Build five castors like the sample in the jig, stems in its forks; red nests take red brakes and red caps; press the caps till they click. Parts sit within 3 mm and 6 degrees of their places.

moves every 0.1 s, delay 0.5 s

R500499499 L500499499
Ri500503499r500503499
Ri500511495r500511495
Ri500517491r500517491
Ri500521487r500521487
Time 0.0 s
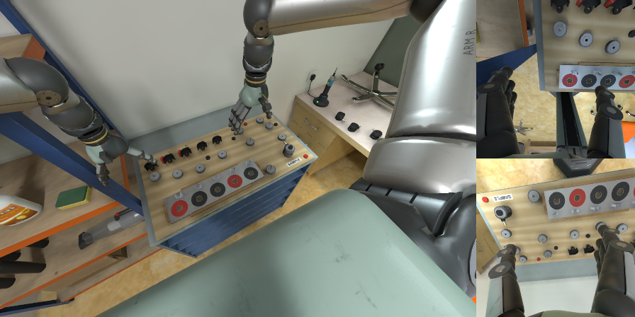C554 R514598364500600499410500457126t500425645i523574647m500574647r477574647e580508333 L411612321500600500590500543126t500576645i523426647m500426647r477426647e384512258

Ri500516489r500516489
Ri500511492r500511492
Ri500507495r500507495
Ri500505496r500505496
hold
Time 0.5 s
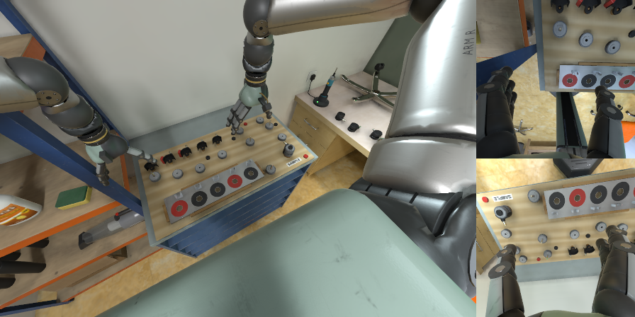C554 R514598364500600499410500457126t500425645i523589639m500574647r477589639e580508333 L411612321500600500590500543126t500576645i523426647m500426647r477426647e384512258

Rt500504500m500496500 L502499496
Rt500507500m500493500 L505499492
Rt500510500m500491500 L509499484
Rt500511500m500490500 L514500476
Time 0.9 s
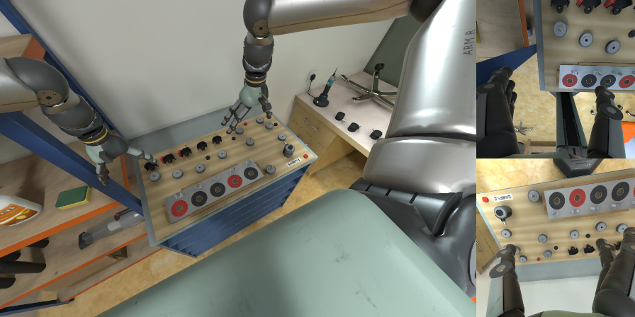C554 R514598364500600499410500457126t500424645i523602629m500574647r477602629e580508333 L411612321500600500590500543126t500576645i523426647m500426647r477426647e384512258

Rt500509500m500490500 L517499468
Rt500508499m500489499 L516499464
R500499498t500506499m500489499 L513499460
Rt500506500m500489500 L509499459e490498479
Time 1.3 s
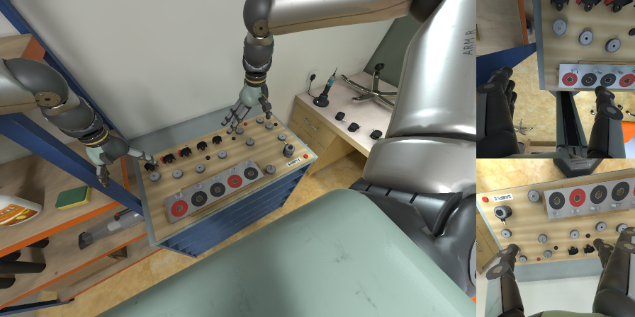C554 R514598364500600499410500457118t500431645i523600632m500566647r477600632e580508333 L413612318500600500590500543126t500576645i523426647m500426647r477426647e383512256

Rt500507500m500490500 L503499458e488499475
Rt500508500m500494500 L497500458e486502472
Rt500509500m500495500 L490500460e485505468
Rt500509500m500497500 L484500461e484507463
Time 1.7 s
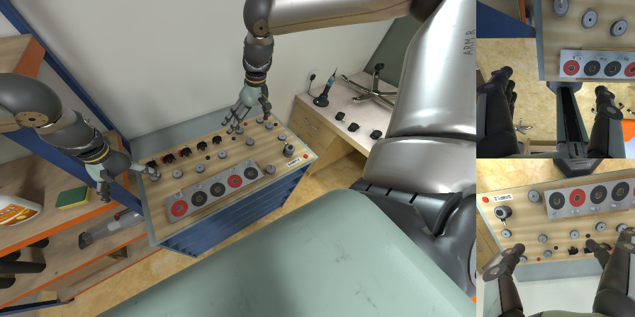C554 R514598364500600499410500457094t500441645i523600632m500553646r477600632e580508333 L420612303500600500590500543126t500576645i523426647m500426647r477426647e378512249

Rt500502500m500499500 L479499463
Rt500504500i500502499m500486499r500502499 L475499467
Rt500498499i500503497m500499500r500503497 L472499470
Rt500502499 L470499473
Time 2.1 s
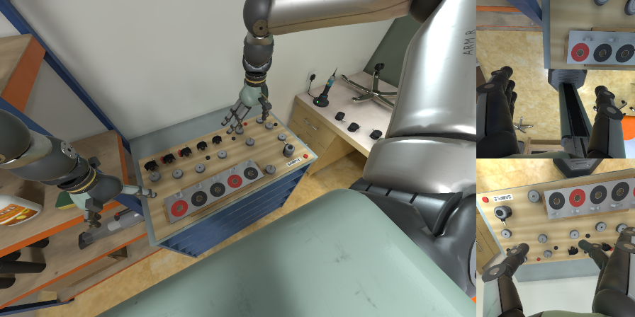C554 R514598364500600499410500457076t500450645i523600632m500543646r477600632e580508333 L418612283500600500590500543126t500576645i523426647m500426647r477426647e372512236

Rt500504500 L475499479
L483500486
L490500493
hold
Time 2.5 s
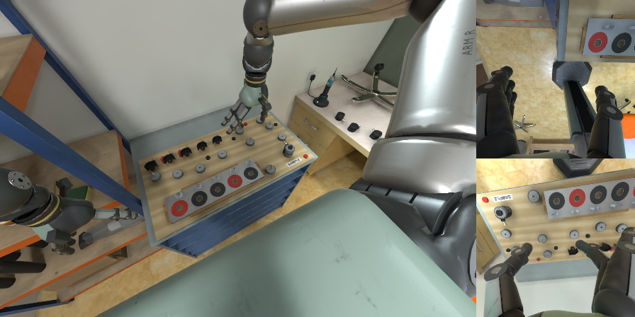C554 R514599364500600499410500457066t500453645i523601631m500536646r477601631e580508333 L408612271501600500590499543126t500576645i523426647m500426647r477426647e365519216

hold
hold
hold
hold
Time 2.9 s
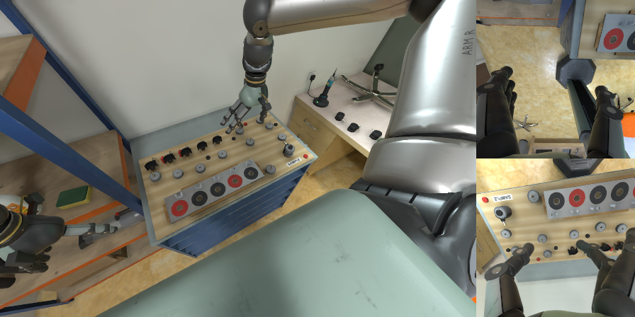C554 R514598364500600499410500457068t500456645i523603629m500541646r477603629e580508334 L400613265501600500590499543126t500576645i523426647m500426647r477426647e363526204

L501499498
R502499498 L501498498
R502498498
hold
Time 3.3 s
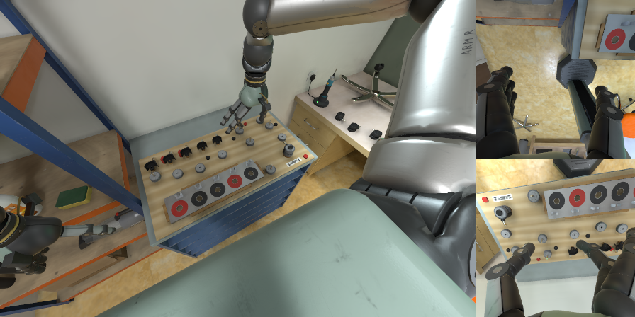C554 R514599364500600499410500457067t500456645i523603629m500541646r477603629e580508333 L399613265501600500590500543126t500576645i523426647m500426647r477426647e363526204

hold
hold
B504500503
B515501510
B525501517
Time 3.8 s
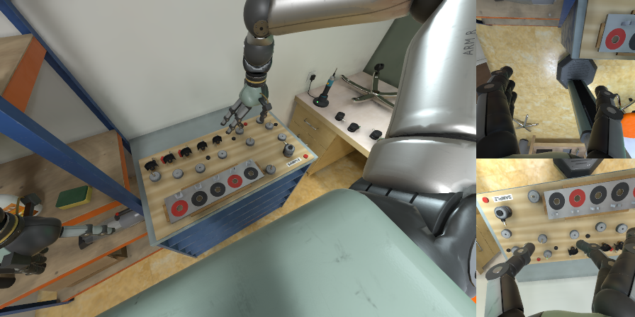C554 R514598364500600499410500457067t500456645i523603629m500541646r477603629e580508333 L399612265501600500590500543126t500576645i523426647m500426647r477426647e363526204

L498501503 B528501519
B522501514
B511500507
hold
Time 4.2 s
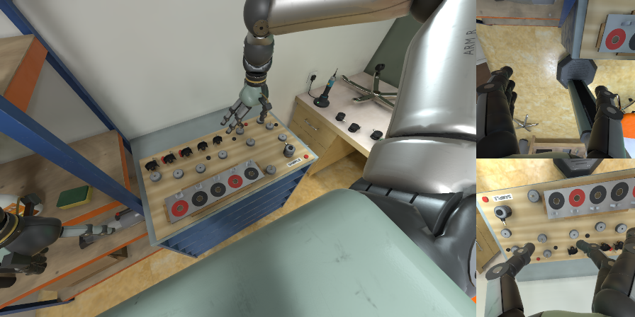C554 R514598364500600500410500457067t500456645i523603629m500541646r477603629e579508335 L399612265500600500590500543126t500576645i523426647m500426647r477426647e362526206

hold
hold
hold
hold
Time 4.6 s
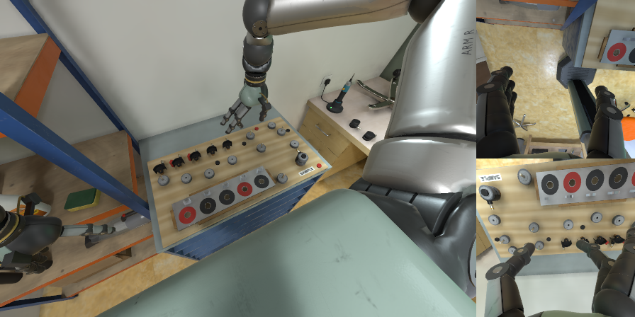C555 R515599363501600498410500457067t500456645i523603629m500541646r477603629e582508330 L400613264501600499590500543126t500576645i523426647m500426647r477426647e365525201

hold
hold
hold
hold
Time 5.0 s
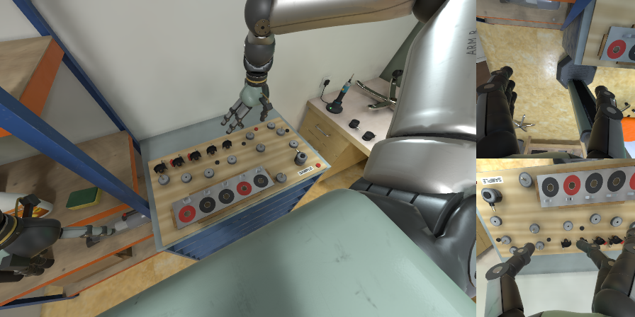C554 R514598364500600500410500457067t500456645i523603629m500541646r477603629e579508335 L399612265500600500590500543126t500576645i523426647m500426647r477426647e362526205

hold
R501500502
R504499505500501500500
R509496508501503501500
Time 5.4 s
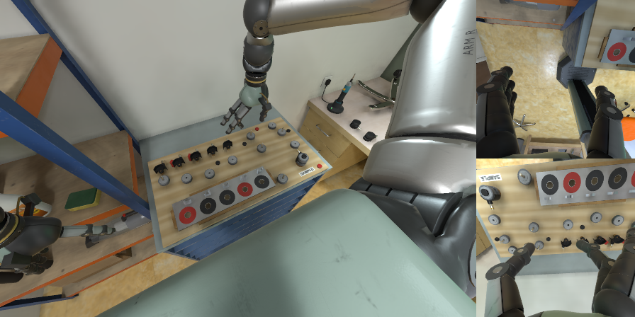C554 R515598363500600499410500457067t500456645i523603629m500541646r477603629e580508333 L400612264501600500590500543126t500576645i523426647m500426647r477426647e364526203

R515493511502504501500
R521491514502505501500
R526489517503506502500e514497491
R530489520503506502500e517496489
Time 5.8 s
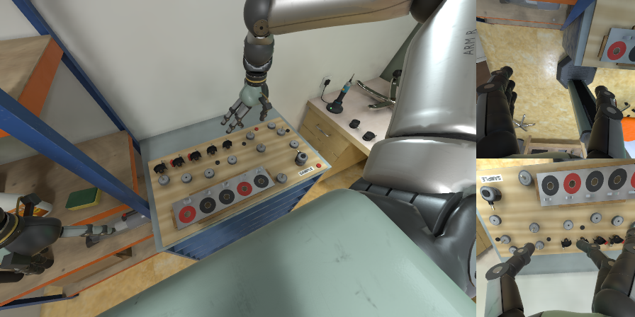C554 R515598364500600499409500458067t500456645i523603629m500541646r477603629e580508333 L400612265501600500590500543126t500576645i523426647m500426647r477426647e363526204

R534488522503507503500e520499489
R539488522503509503500e523501488
R545488522503510504500e525503485
R548489521503510504500e526505484
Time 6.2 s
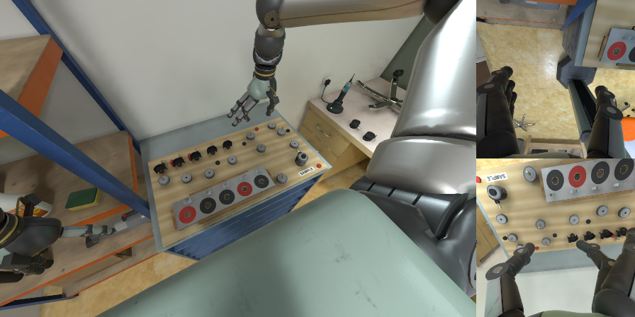C554 R523594371498600502406499465067t500457645i523603629m500541646r477603629e587507330 L400612265501600500590500543126t500576645i523426647m500426647r477426647e363526204

R552491518503510505500e527508484
R555494516503510506500e529511482
R557499513502510506500e528515482
R557505509501510507500e528520483
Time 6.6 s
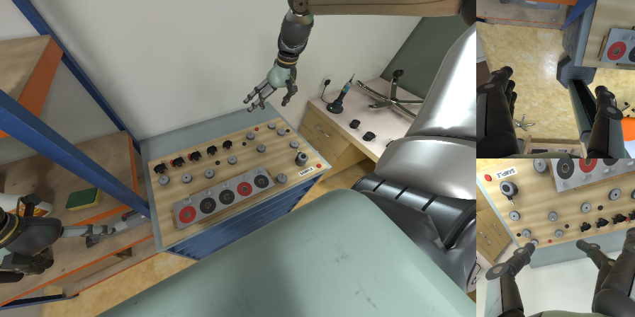C554 R540590381493600507403495477067t500457645i523603629m500541646r477603629e598508324 L400612265501600500590500543126t500576645i523426647m500426647r477426647e363526204

R554511505500510507500e527523483
R551517502500509508500e524526485
R546523500500507508500e522532487
R540529498500505508500e518533490
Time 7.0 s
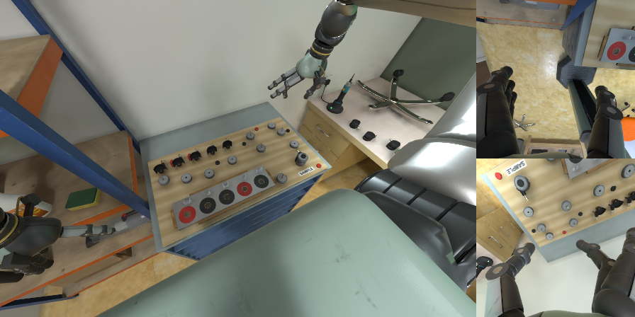C554 R564587389485598512401486492067t500457645i523603629m500541646r477603629e611514315 L400612265501600500590500543126t500576645i523426647m500426647r477426647e363526204

R532531497500503507500e514530491
R526532498501500506500e510531495
R519531499503497504500e507528496
R513532500504494502500e504528499
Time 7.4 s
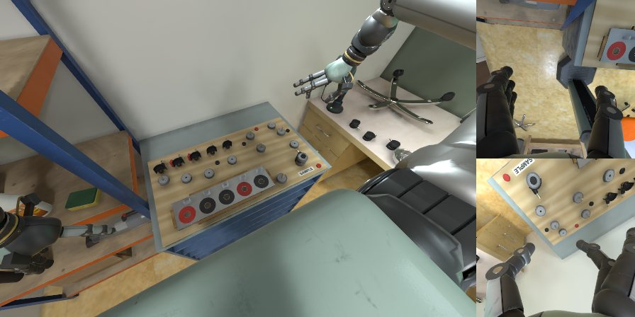C554 R586595391474596515404473505067t500457645i523603629m500541646r477603629e622527308 L399612265501600500590500543126t500576645i523426647m500426647r477426647e363526204

R507532501504493502500e501528503
R501534501503492502500e498527506
R495533503503491501500e495527508
R491531504504490500500e494526510
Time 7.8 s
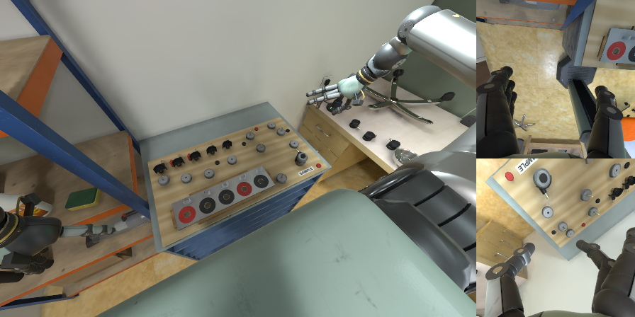C554 R599611391464592517407463503067t500457645i523603629m500541646r477603629e627540305 L399612265501600500590500543126t500576645i523426647m500426647r477426647e363526204

R486529507504488500500e489523513
R482527507504487500500
R479522510505487499500e486517518
R478521509505487498500e486513517
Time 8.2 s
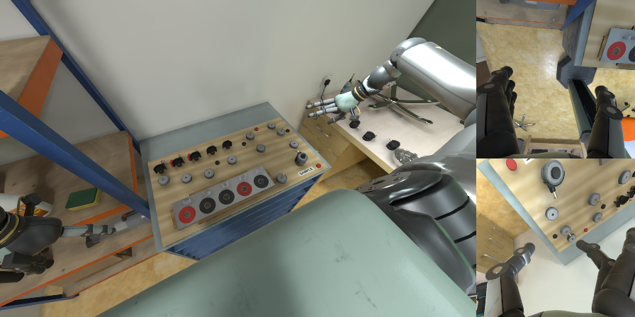C554 R599625392460590516408461491067t500457645i523603629m500541646r477603629e627552307 L399612265500600500590500543126t500576645i523426647m500426647r477426647e363526204

R476516511505486498500e482513518
R476513512505486497500e481509518
R476509513506486497500e482505518
R478505513506487496500e482504518
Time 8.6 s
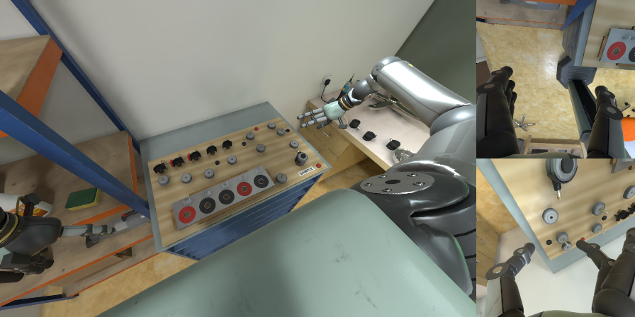C554 R592637396457589513412462471067t500457645i523603629m500541646r477603629e622561314 L399612265500600500590500543126t500576645i523426647m500426647r477426647e363526204

R480502513505487495500e480500518
R481500513506487495500e482498518
R483497513506488495500e483497515
R485496512505489495500e482496515
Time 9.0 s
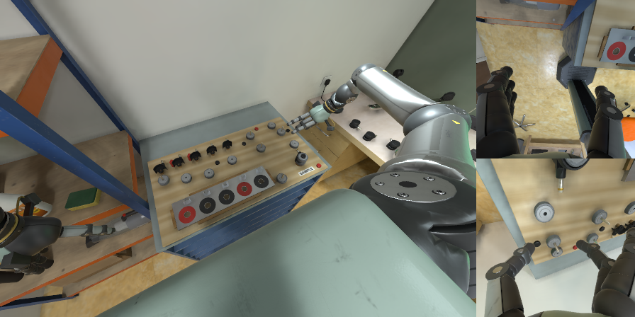C554 R582643402458590511420469450067t500457645i523603629m500541646r477603629e614565321 L399612265500600500590500543126t500576645i523426647m500426647r477426647e363526204

R487493512505490495500e483496514
R490493511505491496500e486495512
R491492510504492496500e486493510
R492492509504494496500e488495509
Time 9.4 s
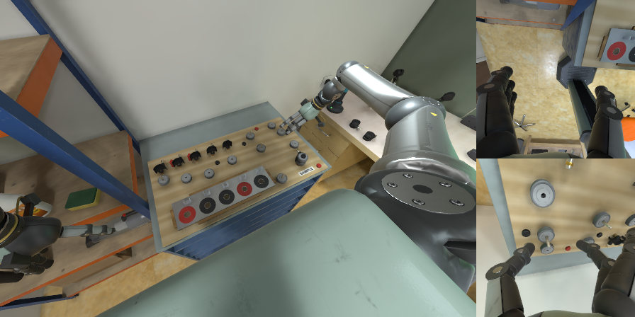C554 R574644408462592511429479433067t500457645i523603629m500541646r477603629e607564328 L399612265500600500590500543126t500576645i523426647m500426647r477426647e363526204

R494493507504495497500e491496507
R496494506503495497500e491494506
R497495504502496498500
R497496502501498498500
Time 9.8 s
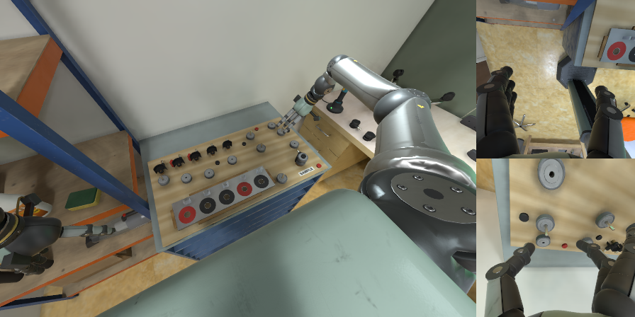C554 R569642414467594512439488422067t500457645i523603629m500541646r477603629e601562333 L400612265500600500590500543126t500576645i523426647m500426647r477426647e363526204

R499497500
R500498499501500500500
hold
hold
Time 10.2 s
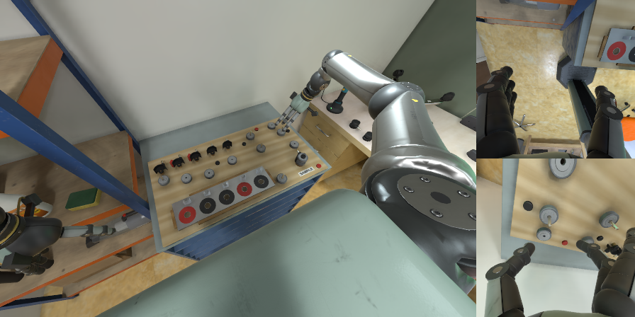C554 R567639417470594514445494417067t500457645i523603629m500541646r477603629e598559335 L400612265500600500590500543126t500576645i523426647m500426647r477426647e363526204

hold
hold
hold
R499499499
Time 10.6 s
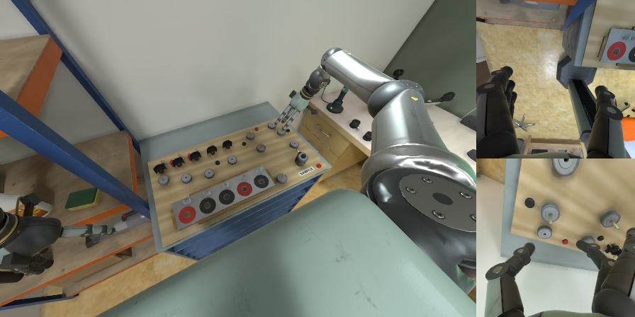C554 R567639418470594514445495417067t500457645i523603629m500541646r477603629e598559335 L400612265500600500590500543126t500576645i523426647m500426647r477426647e363526204

R498499499
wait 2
R501515499m500499500
R502531501t500504500m500495500
R501540501
R500542501500500500500t500505500m500495500
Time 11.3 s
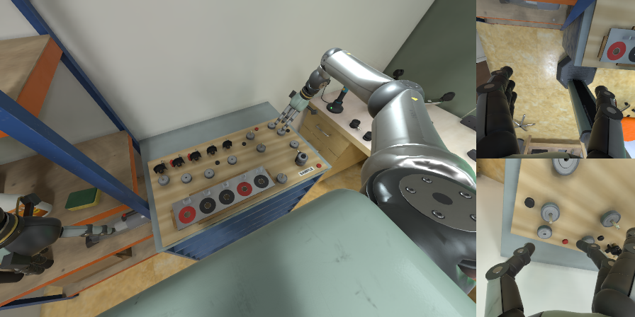C554 R566639418470594514445495417067t500457645i523603629m500541646r477603629e598559336 L400612265500600500590500543126t500576645i523426647m500426647r477426647e363526204

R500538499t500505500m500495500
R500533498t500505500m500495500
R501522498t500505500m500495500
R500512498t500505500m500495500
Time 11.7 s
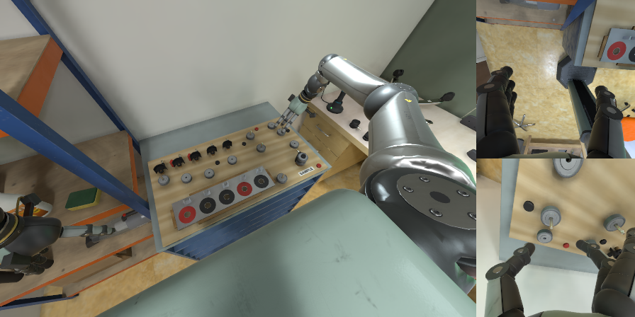C554 R567648419470594514445495417064t500458645i523603629m500539646r477603629e594564337 L400612265500600500590500543126t500576645i523426647m500426647r477426647e363526204

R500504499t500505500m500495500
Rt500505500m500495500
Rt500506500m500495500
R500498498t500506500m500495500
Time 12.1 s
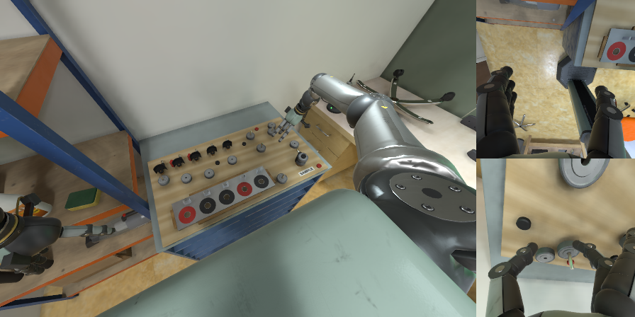C554 R567665419470595514445495417053t500463645i523603629m500533646r477603629e588571338 L400612265500600500590500543126t500576645i523426647m500426647r477426647e363526203

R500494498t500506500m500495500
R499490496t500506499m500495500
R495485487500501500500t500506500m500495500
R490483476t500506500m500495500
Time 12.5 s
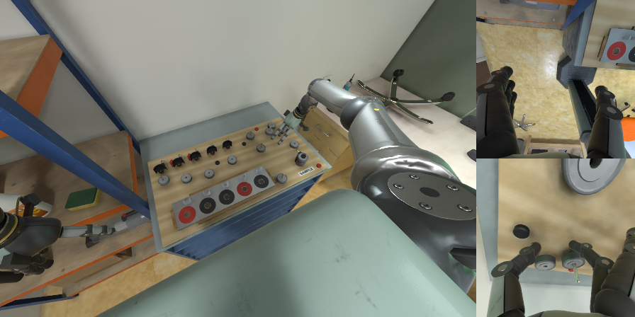C554 R567667419470594514445495417042t500468645i523603629m500528647r477603629e587572339 L400612265500600500590500543126t500576645i523426647m500426647r477426647e363526204

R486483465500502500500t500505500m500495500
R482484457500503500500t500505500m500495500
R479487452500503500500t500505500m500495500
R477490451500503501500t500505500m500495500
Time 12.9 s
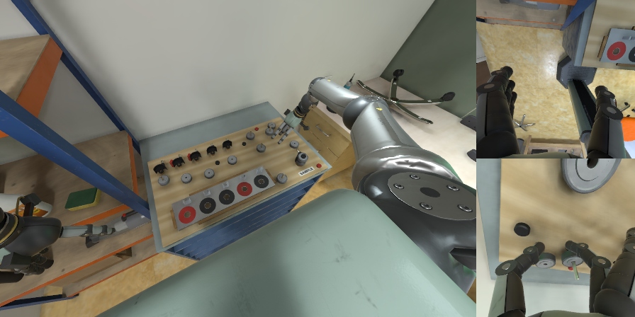C554 R566663417471595514444495417028t500475645i523603629m500521646r477603629e593570336 L400612265501600500590500543126t500576645i523426647m500426647r477426647e363526203

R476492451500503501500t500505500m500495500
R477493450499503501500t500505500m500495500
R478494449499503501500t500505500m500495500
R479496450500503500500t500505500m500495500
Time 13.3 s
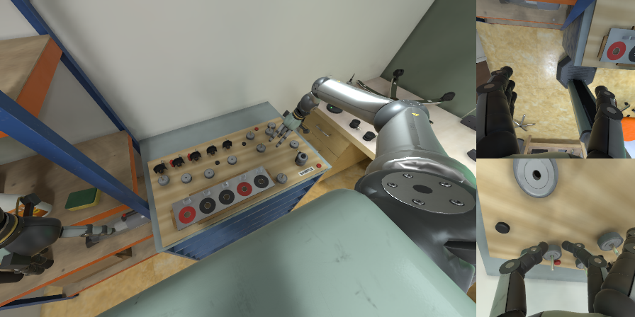C554 R560658402472595516441496419018t500481645i523603629m500516647r477603629e610566325 L399612265500600500590500543126t500576645i523426647m500426647r477426647e363526204

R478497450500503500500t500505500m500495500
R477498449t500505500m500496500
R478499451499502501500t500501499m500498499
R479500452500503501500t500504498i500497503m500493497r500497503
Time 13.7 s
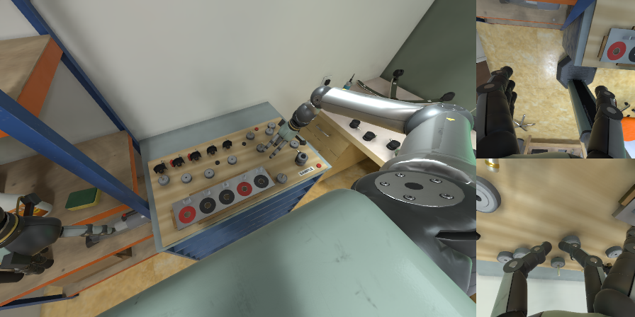C554 R550654381472595517437495422007t500486645i523603629m500511647r477603629e619562317 L399612265501600500590500543126t500576645i523426647m500426647r477426647e363526204

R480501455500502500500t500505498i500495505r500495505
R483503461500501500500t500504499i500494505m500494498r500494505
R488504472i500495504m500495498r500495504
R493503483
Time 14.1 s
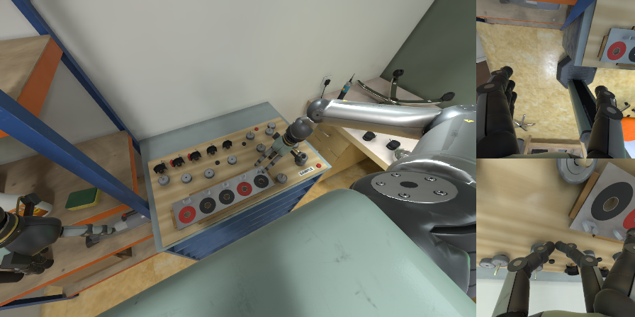C554 R540653359473595518434496425000t500491645i523603629m500506647r477603629e622561314 L399612265500600500590500543126t500576645i523426647m500426647r477426647e363526204

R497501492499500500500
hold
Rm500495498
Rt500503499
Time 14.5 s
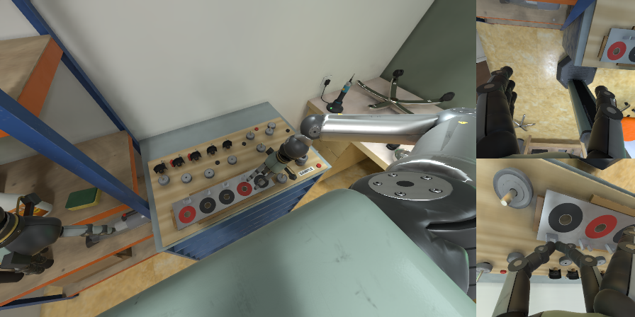C554 R532654342474594519432496427000t500491645i523597634m500505647r477597634e621564315 L399612265501600500590500543126t500576645i523426647m500426647r477426647e363526204

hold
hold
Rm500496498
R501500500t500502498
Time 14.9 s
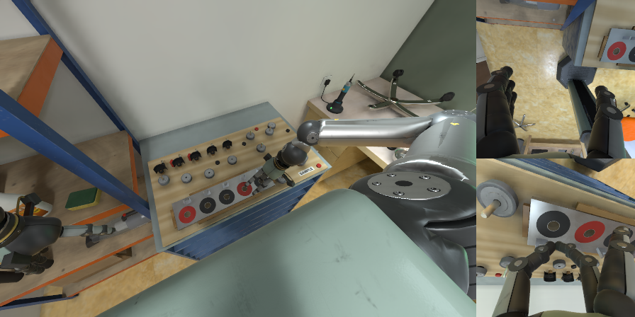C554 R531655339474595519431495427000t500491645i523592638m500505647r477592638e620565315 L399612265501600500590500543126t500576645i523426647m500426647r477426647e363526204

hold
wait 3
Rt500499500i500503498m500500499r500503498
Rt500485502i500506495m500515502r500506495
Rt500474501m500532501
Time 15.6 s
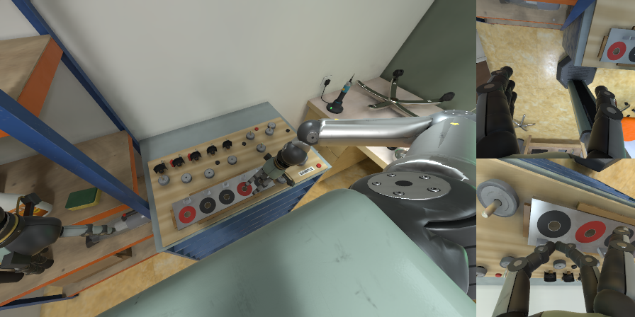C554 R531655339474595519432495427000t500491644i523592638m500505646r477592638e620565315 L399612265501600500590500543126t500576645i523426647m500426647r477426647e363526204

Rt500468500m500535500
Ri500505496r500505496
Rm500512499
hold
Rt500498500i500504496m500501500r500504496
Ri500504496r500504496
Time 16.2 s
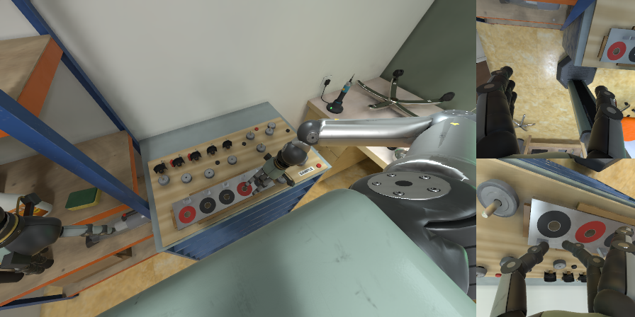C554 R531655339474595519432495427042t500470646i523595636m500530648r477595636e620565315 L399612265501600500590500543126t500576645i523426647m500426647r477426647e363526204

hold
Ri500502498r500502498
hold
hold
R502499504i500503498r500503498
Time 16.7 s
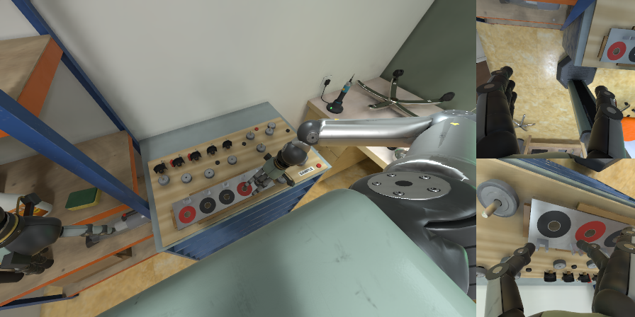C554 R531655339474595519432495427068t500457645i523598633m500542647r477598633e620565315 L399612265501600500590500543126t500576645i523426647m500426647r477426647e363526204

R503499512
R506498523500502500500i500504496r500504496
R509497533500503500500i500504496r500504496
R511495542500504500500i500503497r500503497
R512494547500505500500
R512493550501507500500
R512493551501507500500
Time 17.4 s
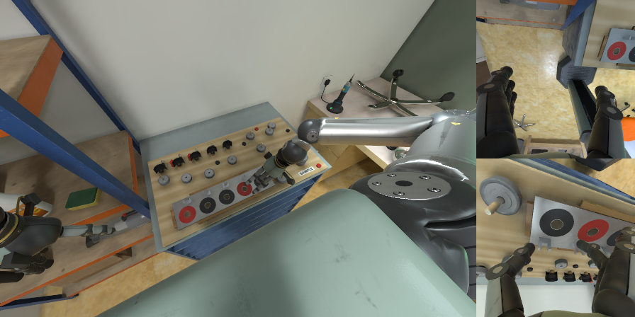C554 R532655343474595519431495427068t500457645i523599632m500542647r477599632e620564315 L399612265501600500590500543126t500576645i523426647m500426647r477426647e363526204

R513493551500508500500
R513494550500508500500
R512495550501508500500
R513495551501508500500
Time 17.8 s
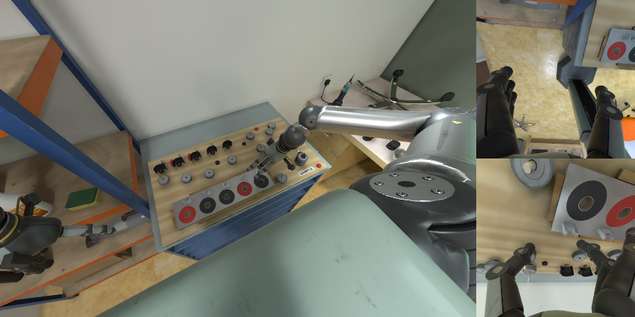C554 R536653362475595520426495433068t500457645i523602629m500542647r477602629e618564317 L399612265501600500590500543126t500576645i523426647m500426647r477426647e363526204

R513497551501508500500
R512500549500508499500
R511503547501507499500
R510507543501506500500
